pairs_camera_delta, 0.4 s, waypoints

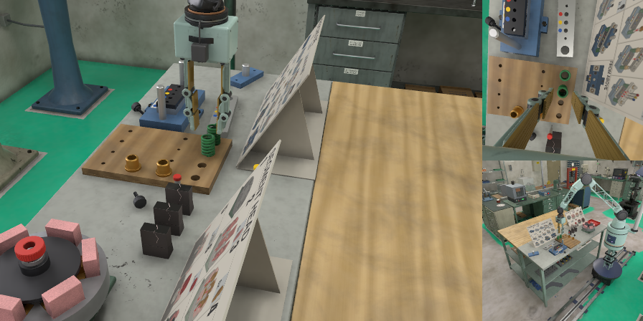R -79 -95 1124, -3 83 56, 97 15 -17, 50. Base. Camera 1515, 2 -83 -56

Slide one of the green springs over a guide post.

position x=-1 y=+37 z=+25 rotation rx=-0.4 ry=+0.1 rz=-0.2 | base forward=+0 left=+0 turn_left=+0.0
